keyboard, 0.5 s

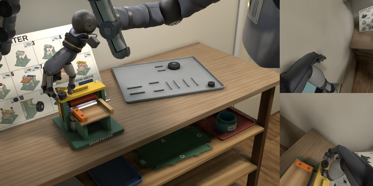R -253 465 860, 0 100 1, -86 1 -51, 30, tips 15 24 124, 24 69 125, 6 69 126, -10 41 61, -21 39 57. L -81 105 286, 0 100 0, 99 0 -12, 96, tips 15 12 123, 21 -106 124, 4 -106 125, -13 -107 122, -28 -104 102. Base. Camera 619, -2 48 88, 100 4 0

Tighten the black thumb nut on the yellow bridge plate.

R> r1 q46 x1 thumb -1 1 0 ring 0 0 3 little 0 0 1
